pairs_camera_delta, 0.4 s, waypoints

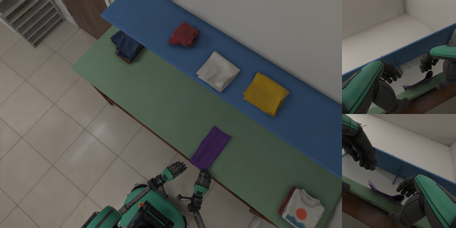R 184 343 1171, 28 -87 39, 4 -40 -92, 52, tips 15 13 124, 21 80 125, 4 80 125, -12 81 122, -28 83 109. L 74 322 1178, 84 -48 27, -11 33 94, 52, tips 15 -13 124, 21 -80 125, 4 -80 125, -12 -81 122, -27 -82 109. Base. Camera 1219, 0 -27 -96

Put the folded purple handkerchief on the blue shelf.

R: position x=-1 y=-2 z=-4 rotation rx=-0.4 ry=-0.4 rz=+0.1 grip=-12 thumb thumb_x=+0 thumb_y=+6 thumb_z=+0 index index_x=+0 index_y=-6 index_z=+0 middle middle_x=+0 middle_y=-6 middle_z=+0 ring ring_x=+0 ring_y=-6 ring_z=+0 little little_x=+0 little_y=-8 little_z=+0 | L: grip=-1 index index_x=+0 index_y=+0 index_z=+0 ring ring_x=+0 ring_y=+0 ring_z=+0 little little_x=+0 little_y=+0 little_z=+0 | base forward=+0 left=-1 turn_left=+0.1
